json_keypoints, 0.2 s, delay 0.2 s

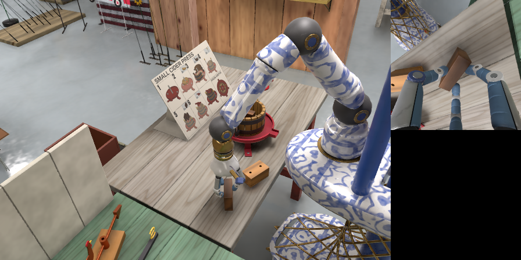R 288 365 73, -3 -2 -100, 80 60 -3, 38, tips 0 -25 147, 24 15 147, -24 14 146. Base. Camera -172 945 914, 55 -55 -62, -75 -66 -8
{"arm": {"points": [290.9, 367.6, 192.4, 264.7, 347.7, 73.4, 311.2, 382.8, 71.6], "thumb": [0.0, -25.1, 146.5], "index": [23.9, 14.7, 146.8], "middle": [-24.3, 14.4, 146.4]}, "base": [0.0, 0.0, 0.000]}

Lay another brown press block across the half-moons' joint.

{"arm": {"points": [303.9, 340.9, 253.7, 285.0, 324.0, 134.3, 317.6, 353.1, 133.1], "thumb": [0.0, -18.0, 144.1], "index": [21.8, 8.7, 145.6], "middle": [-22.5, 9.0, 145.3]}, "base": [-0.1, 0.2, 0.000]}
